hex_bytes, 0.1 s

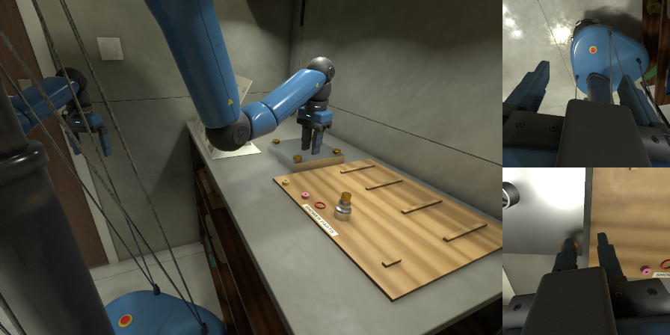R 190 293 708, 2 100 2, 56 0 -83, 31. L -527 331 752, 0 100 0, 100 0 -9, 94. Base. Camera 377, 1 46 89, 100 -1 0

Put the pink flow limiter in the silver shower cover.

7228CC7FA80083F863AC7800800800800800800000800800800
